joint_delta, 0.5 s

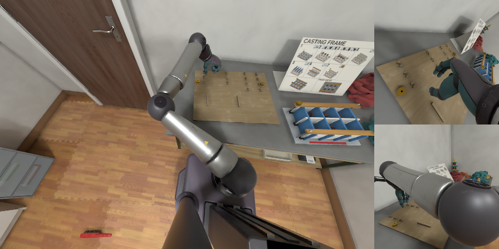R joints -58 78 -93 72 54 70 46, 652 113 127, 0 0 -100, 52 -85 0, 37, tips 14 21 124, 24 73 126, 6 73 125, -10 40 66, -21 39 59. Torso joints 607. Base. Camera 4 164 671, 44 6 -90, 14 -99 0

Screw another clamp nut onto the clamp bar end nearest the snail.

R477538558466546413456501t499500500i499499500m500500500r500500500l500500500 B500500500
